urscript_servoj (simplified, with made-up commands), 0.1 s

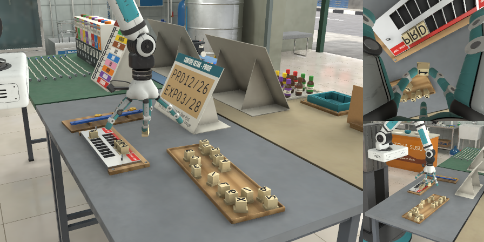R joints -12 35 120 0 25 -3, 489 93 98, -1 0 -100, 97 26 -1, 155, tips 0 -119 127, 112 -36 129, 12 16 148, -69 95 130, -20 -7 149. Torso joints 766. Base. Camera 197 -1053 530, 33 88 -34, 94 -34 0
servoj([-0.2115, 0.6091, 2.0976, -0.0041, 0.4431, -0.0481])
rq_move(6)
set_thumb([0.000, -0.119, 0.127])
set_index([0.112, -0.036, 0.129])
set_middle([0.012, 0.016, 0.148])
set_ring([-0.069, 0.095, 0.130])
set_little([-0.020, -0.007, 0.149])
set_torso([0.766])
set_base([0.000, 0.000, 0.0000])

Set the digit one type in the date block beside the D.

servoj([-0.2876, 0.5721, 2.1830, 0.0157, 0.3991, 0.3992])
rq_move(7)
set_thumb([0.000, -0.119, 0.126])
set_index([0.112, -0.036, 0.130])
set_middle([0.010, 0.015, 0.147])
set_ring([-0.068, 0.094, 0.130])
set_little([-0.018, -0.006, 0.147])
set_base([0.000, 0.000, 0.0001])
